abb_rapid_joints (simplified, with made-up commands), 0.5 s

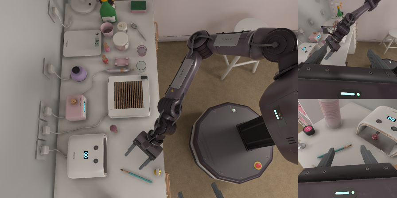R joints 37 38 -59 97 -16 -35 -123, 620 -55 92, 73 37 -57, 50 -86 8, 70. L joints 99 75 -109 115 -23 44 -130, 444 109 280, 1 -93 -37, -97 8 -21, 110. Torso joints 615. Camera 569 -12 1060, -8 -27 -96, -95 30 0
T_ROB_R: MoveAbsJ [36.6,38.0,-58.7,97.0,-16.2,-35.1,-123.2], v10, fine, tool0;
T_ROB_R: g_MoveTo 69.6;
T_ROB_L: MoveAbsJ [98.5,74.8,-109.1,115.4,-22.9,43.6,-129.9], v10, fine, tool0;
T_ROB_L: g_MoveTo 110.0;
Set_torso [614.9];

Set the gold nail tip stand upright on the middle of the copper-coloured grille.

T_ROB_R: MoveAbsJ [41.3,39.5,-58.5,97.5,-37.2,-21.7,-122.6], v150, fine, tool0;
